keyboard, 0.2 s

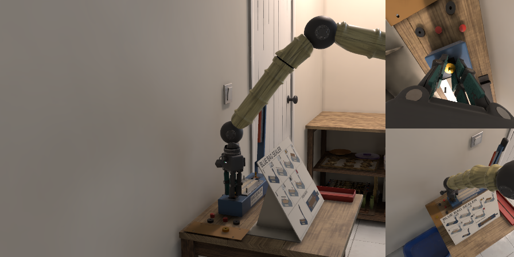R 136 597 1751, 1 100 0, -43 0 90, 21. Base. Camera 691, -1 19 98, 100 3 0

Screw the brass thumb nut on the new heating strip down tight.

> q8 z15
